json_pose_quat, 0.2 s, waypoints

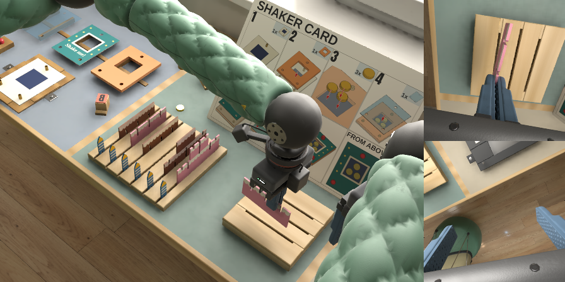R 634 -577 283, 0 0 -100, 0 -100 0, 110. L 710 -341 108, 0 0 -100, 99 13 0, 2. Camera 222 -719 903, 45 52 -73, 79 -61 5
{"right": {"position": [0.634, -0.577, 0.283], "rotation": [0.001, -1.000, 0.000, 0.001], "gripper": 0.110}, "left": {"position": [0.710, -0.341, 0.108], "rotation": [0.002, -0.659, -0.752, -0.001], "gripper": 0.002}}

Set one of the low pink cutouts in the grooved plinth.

{"right": {"rotation": [0.000, -1.000, 0.000, 0.000]}, "left": {"position": [0.712, -0.354, 0.094], "rotation": [0.003, -0.632, -0.775, -0.001], "gripper": 0.000}}
